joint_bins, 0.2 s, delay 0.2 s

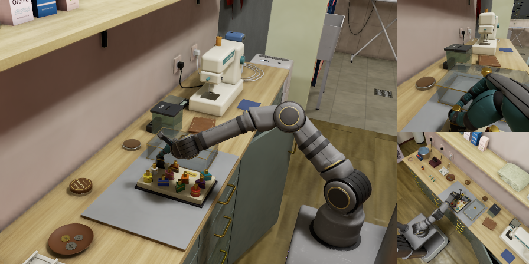R joints 24 48 41 83 81 -60 -15, 674 -73 93, 71 -1 -70, -1 -100 0, 2, tips 13 28 104, 13 49 106, 6 37 55. Torso joints 521. Base. Camera 159 1012 845, 29 -83 -48, -93 -36 6

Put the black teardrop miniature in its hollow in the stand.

127 130 127 128 126 129 130 1 128 128 128 128 128 128 128 128 128 128 128 128 128
